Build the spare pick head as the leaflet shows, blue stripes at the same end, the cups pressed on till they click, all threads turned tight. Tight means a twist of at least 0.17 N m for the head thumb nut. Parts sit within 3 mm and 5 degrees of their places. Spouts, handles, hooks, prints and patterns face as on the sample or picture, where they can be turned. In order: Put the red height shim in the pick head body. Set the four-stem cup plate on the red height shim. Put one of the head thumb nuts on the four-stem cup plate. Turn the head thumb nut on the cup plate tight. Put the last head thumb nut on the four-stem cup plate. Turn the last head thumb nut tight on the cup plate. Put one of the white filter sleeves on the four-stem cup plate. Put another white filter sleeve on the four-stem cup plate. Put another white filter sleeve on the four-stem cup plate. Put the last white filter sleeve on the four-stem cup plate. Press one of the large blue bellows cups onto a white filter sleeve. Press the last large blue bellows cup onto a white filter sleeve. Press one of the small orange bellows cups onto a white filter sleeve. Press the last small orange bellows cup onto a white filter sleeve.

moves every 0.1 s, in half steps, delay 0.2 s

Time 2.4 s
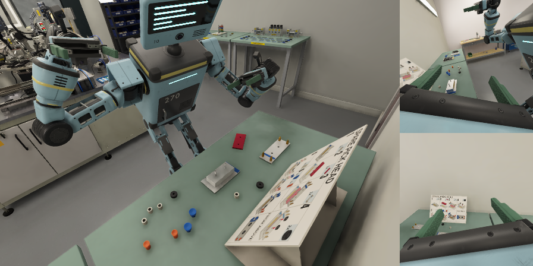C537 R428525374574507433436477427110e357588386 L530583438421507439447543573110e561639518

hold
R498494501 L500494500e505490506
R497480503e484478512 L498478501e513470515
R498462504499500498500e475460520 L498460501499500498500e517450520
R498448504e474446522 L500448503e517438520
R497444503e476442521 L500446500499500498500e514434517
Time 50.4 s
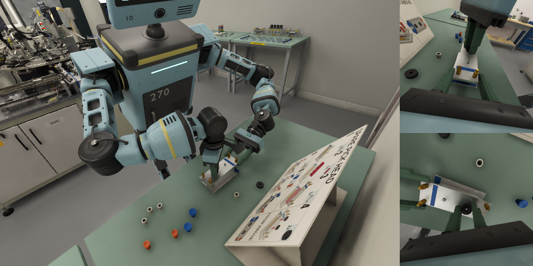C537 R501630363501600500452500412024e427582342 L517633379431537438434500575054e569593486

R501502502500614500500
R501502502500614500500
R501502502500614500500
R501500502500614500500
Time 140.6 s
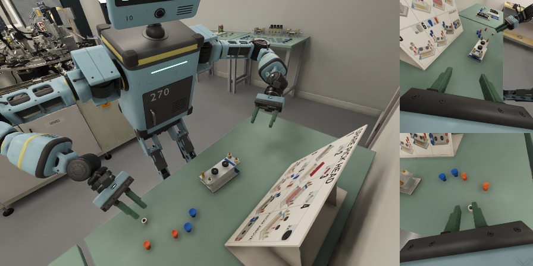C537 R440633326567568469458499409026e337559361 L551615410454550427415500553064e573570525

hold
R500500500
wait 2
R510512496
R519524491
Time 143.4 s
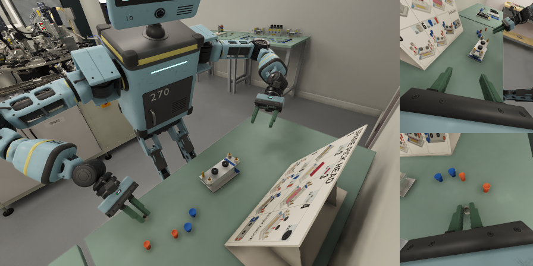C537 R446634326566568470459499409015e341564357 L551615409454550427415500553064e573570525

R565472563500486500500e536520471
R566478564500486500500
R566478564500486500500
R565480565502486499500
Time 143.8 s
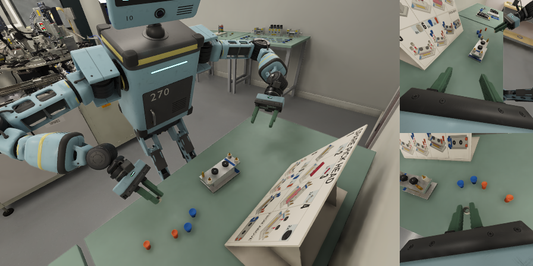C537 R459627339569568476468499405015e348568351 L551615410454550427415500553064e573570525

R565478563502488499500
R562480562500488500500
R553484552500488500500
R540488540500492500500
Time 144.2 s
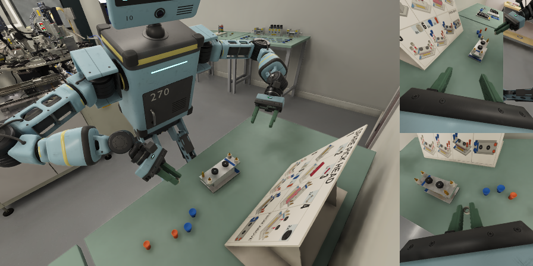C537 R474622353571568483477500403015e362576345 L551615410454550427415500553064e573570525

R524492524500496500500e532508488
R513496512e518500493
R507498505500498500500
R501500502
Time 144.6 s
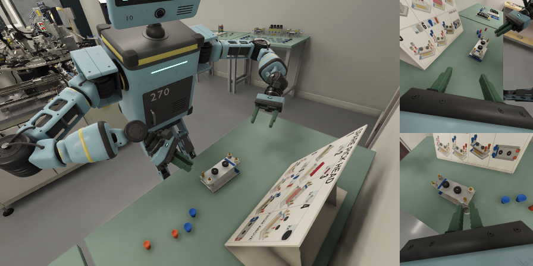C537 R481620360572569487482499402015e369578342 L551615409454550427415500553064e573570525

hold
hold
hold
R509500498
R521502497
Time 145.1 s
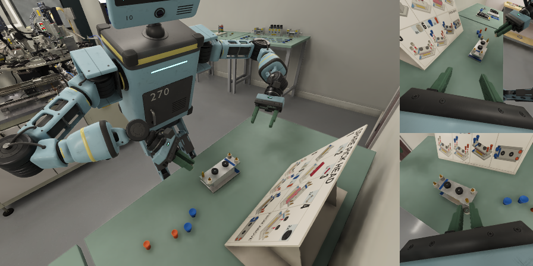C537 R482620361572569487483499401015e370578342 L551615410454550427415500553064e573570525

R537502494
R544502493
R534506494
R520510496
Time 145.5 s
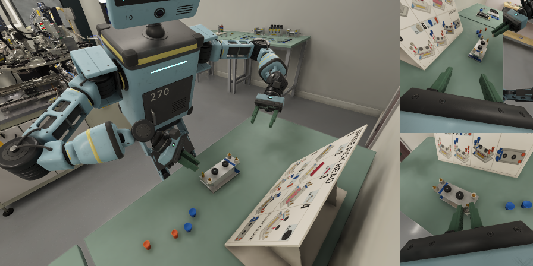C537 R489620360572569487483500401015e377581340 L551615409454550427415500553064e573570525

R509510498
R503508500
R500510500
R500512500
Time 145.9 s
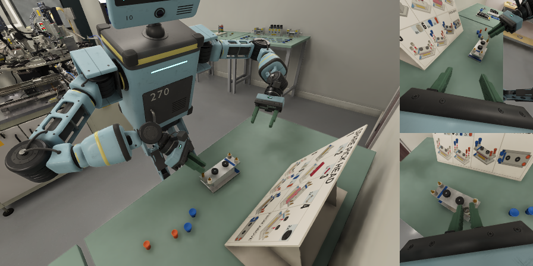C537 R492622359572569487483499401015e380583340 L551615409454550427415500553064e573570525

R500516500
R500518500
R500520500
R500518500
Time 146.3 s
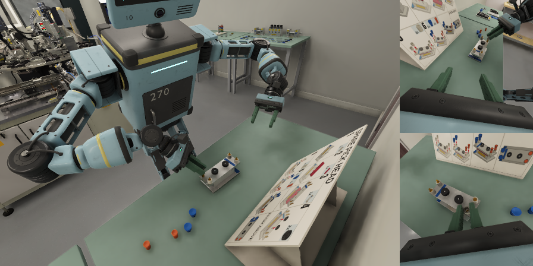C537 R492625359572569487483499401015e379584340 L551615410454550427415500553064e573570525

R500516500
R500512500
hold
R500502500
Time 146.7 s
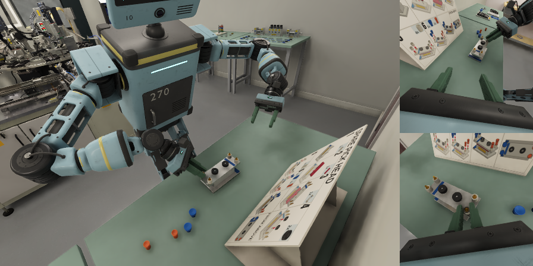C537 R492629359572569487483499401015e379586341 L551615410454550427415500553064e573570525

hold
hold
R500502500500500500511
hold
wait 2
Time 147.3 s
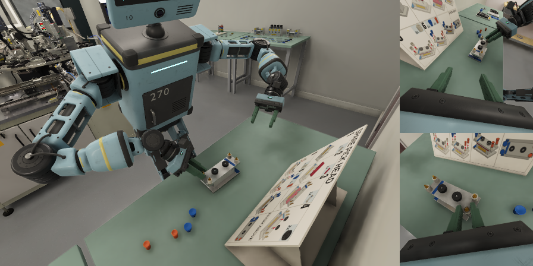C537 R492629359572568487483499401026e379586341 L551615410454550427415500553064e573570525

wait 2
R499486498e500486494
R498472494
R489462478
R478462456500500497500
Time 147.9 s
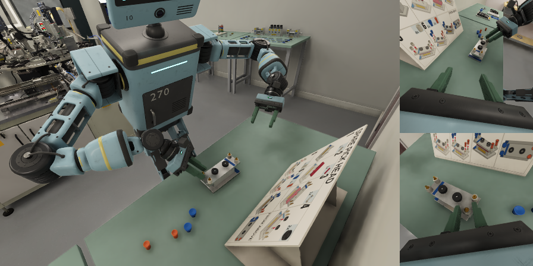C537 R491626358572568487483499401026e379584340 L551615409454550427415500553064e573570525

R468478433499500496500
R462500417499500496500
R460522415499500493500
R463538421
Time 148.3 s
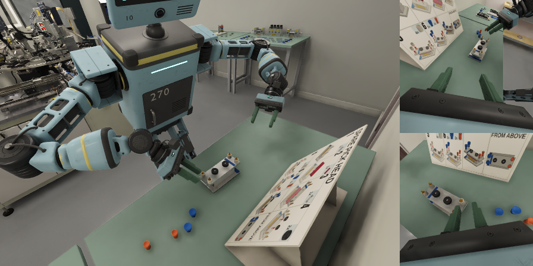C537 R485622345573567487483499401026e368577342 L551615410454550427415500553064e573570525

R470542438499500496500e474490510
R479536457e486494505
R488526474499502498500e494500502
R494514487
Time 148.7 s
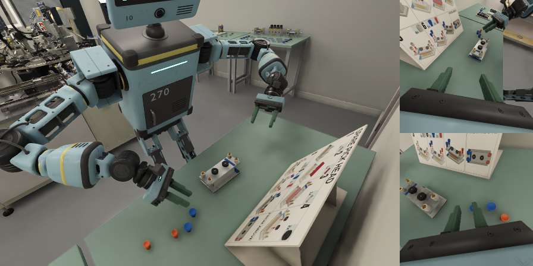C537 R478630331576564487483499401026e362575344 L551615409454550427415500553064e573570525

R499506496
R499504498500500500500
hold
hold
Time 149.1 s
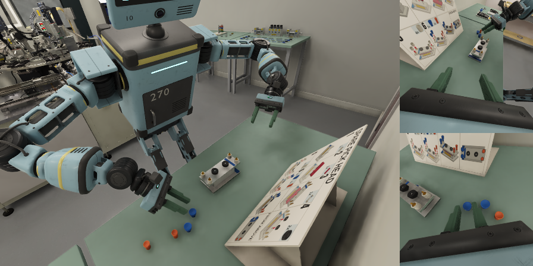C537 R477632329576563486482499402026e362575344 L551615410454550427415500553064e573570525

hold
R510510499500500500508
R521522497
R523530496
R519530497
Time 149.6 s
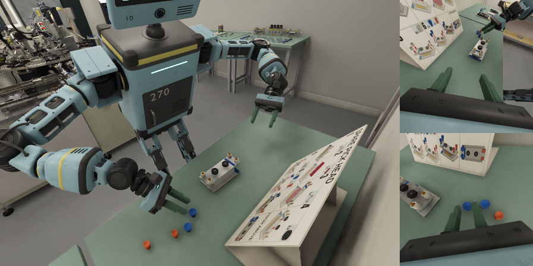C537 R479633329576563486482499402034e364577344 L551615410454550427415500553064e573570525

R510520499
R504510499
hold
hold
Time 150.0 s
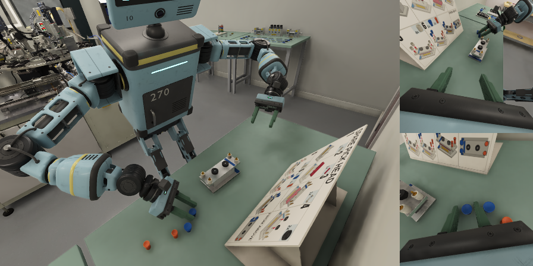C537 R482639329576563486482499402034e367580343 L551615409454550427415500553064e573570525

hold
R500500500500498500478
hold
hold
hold
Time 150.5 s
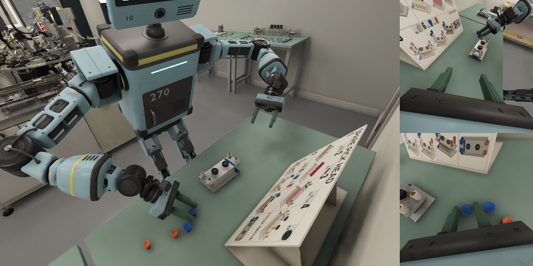C537 R482639329576563486483499401023e367580343 L551615410454550427415500553064e573570525

hold
hold
R501488502500500500490
R503472503
R508452512500498500500
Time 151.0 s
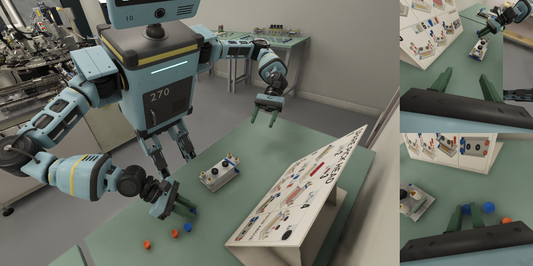C537 R482638329576563487483499401020e367580343 L551615409454550427415500553064e573570525

R517440528500494500500
R531436545500490500500
R541442562500488500500e532488485
R549452574500488500500
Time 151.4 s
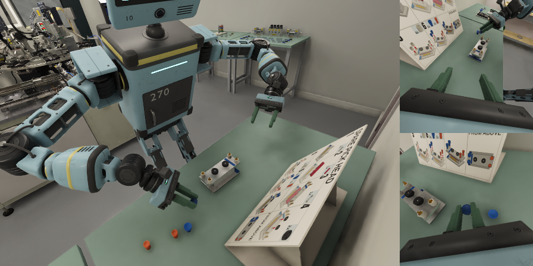C537 R486626335577563490487499401020e368576342 L551615410454550427415500553064e573570525

R553462579500486500500
R554474580500486500500
R555482582502486499500e569514488
R556492586502486499500e574518491
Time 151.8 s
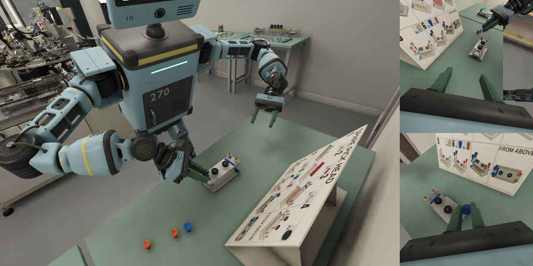C537 R497617351577563497497499400020e379578338 L551615410454550427415500553064e573570525

R554500583500488500500e577524497
R544508568500490500500e565524502
R533510550500492500500e548518503
R522508531
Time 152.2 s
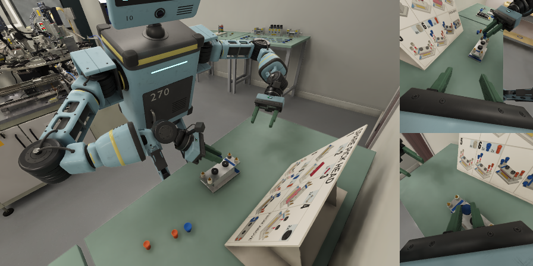C537 R509617369577563505506499400020e395582337 L551615410454550427415500553064e573570525

R512504516500498500500
R502504506
hold
R500500500
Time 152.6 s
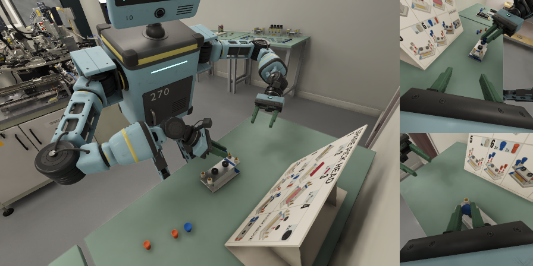C537 R512618373577563506509499400020e399584338 L551615410454550427415500553064e573570525

hold
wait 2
R511500501
R524500503
R541500504
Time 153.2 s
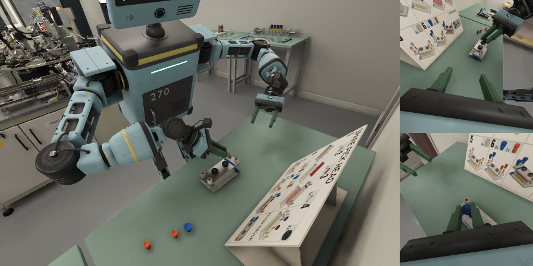C537 R513618374577563506509499400020e400584338 L551615409454550427415500553064e573570525

R551500506
R542504503
R525508502
R511510501
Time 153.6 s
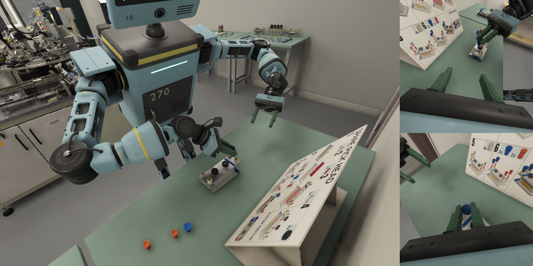C537 R522619374577564506509499400020e409586339 L551615410454550427415500553064e573570525

R503510500
R500510500
R500512500e500500500
R500516500
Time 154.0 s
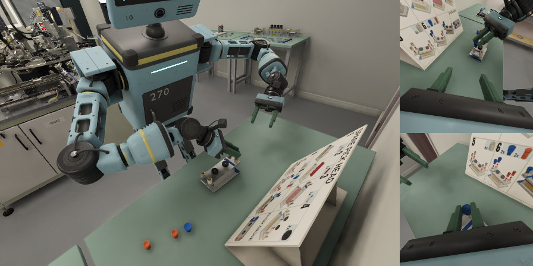C537 R524621375577563506509499400020e411587340 L551615409454550427415500553064e573570525

R500520500
R498520501
R498518501
R500520500
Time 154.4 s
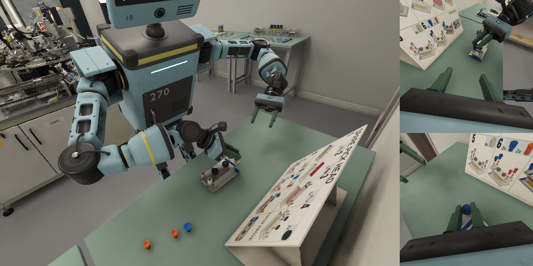C537 R524623375578562506509499400020e410588340 L551615410454550427415500553064e573570525

hold
hold
R500510500500500503500
R500500500500500500500
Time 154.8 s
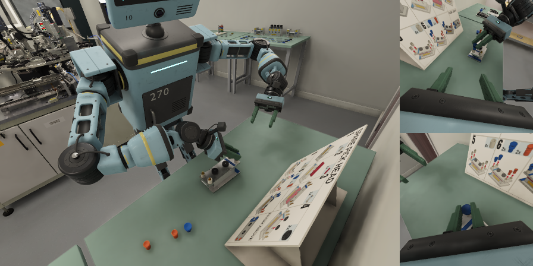C537 R524623375578562506509499400020e410589340 L551615410454550427415500553064e573570525

R500498500
hold
hold
hold
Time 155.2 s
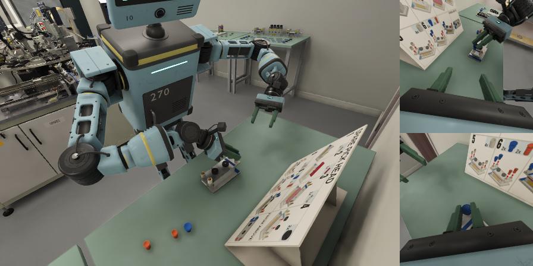C537 R524623375578562506509499400020e410589340 L551615410454550427415500553064e573570525

R500498500499500498510
R500498500499500498508
hold
hold
R500498500
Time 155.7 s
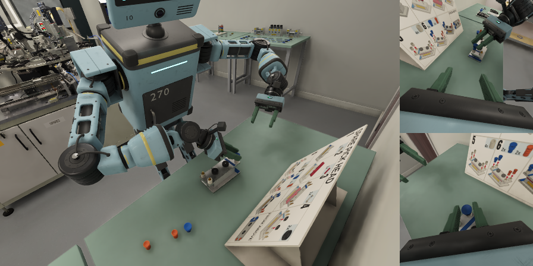C537 R524623375578562506509498400028e410589340 L551615410454550427415500553064e573570525

R500486500
R500474500
R498480501
hold
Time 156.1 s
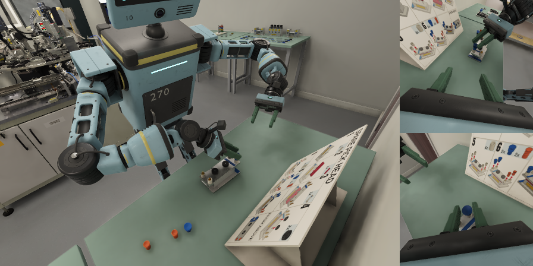C537 R524620375579562506509498400028e410588340 L551615409454550427415500553064e573570525

hold
R502500499
R502500499500500500472
hold
hold
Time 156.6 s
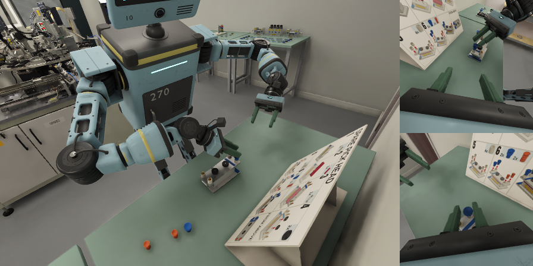C537 R524619375578562506509498400028e410587340 L551615409454550427415500553064e573570525

hold
hold
R500508500
R500518500
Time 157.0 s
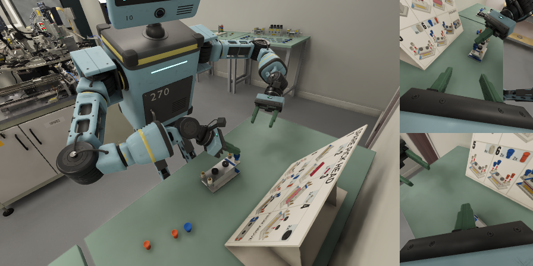C537 R524619375578562506509498400000e410587340 L551615409454550427415500553064e573570525

R500526500e498506501
R499532498501500502500
R496534498
hold
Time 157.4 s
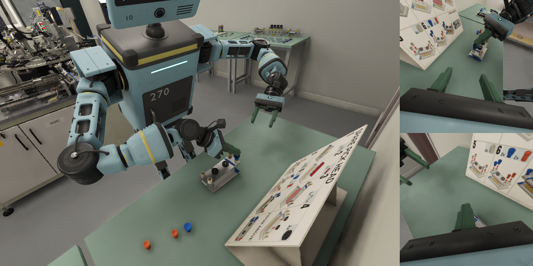C537 R524620375580560506509498400000e410588340 L551615410454550427415500553064e573570525

hold
R497534497
hold
R496538498
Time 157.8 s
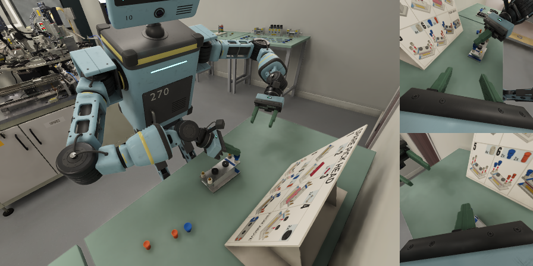C537 R524620375581558506509498400000e409588340 L551615410454550427415500553064e573570525

R496542498
R496544498
hold
hold
R497548497
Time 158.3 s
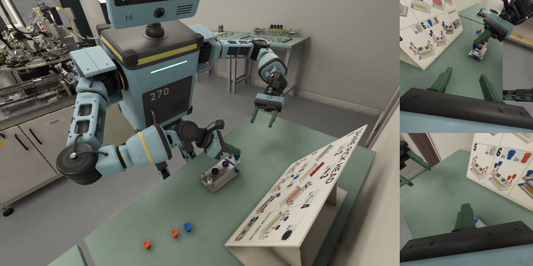C537 R524620375582558507510498400000e409589340 L551615410454550427415500553064e573570525

R496552498
R495554497
hold
hold
R495554497
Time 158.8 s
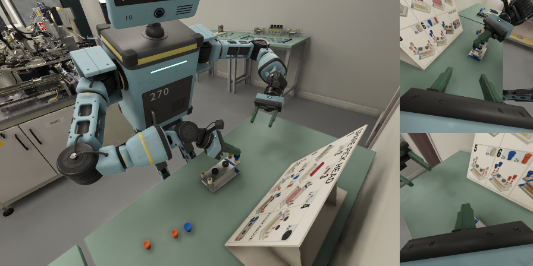C537 R525620375582557507510498401000e409589340 L551615410454550426415500553064e573570525

R495548497502502514500
R499522498501500507500
R500494500500500500500
R503488500
hold
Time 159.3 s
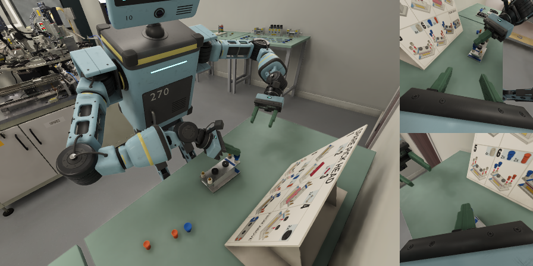C537 R524620375582556507510498401000e408590340 L551615410454550427415500553064e573570525

hold
hold
hold
hold
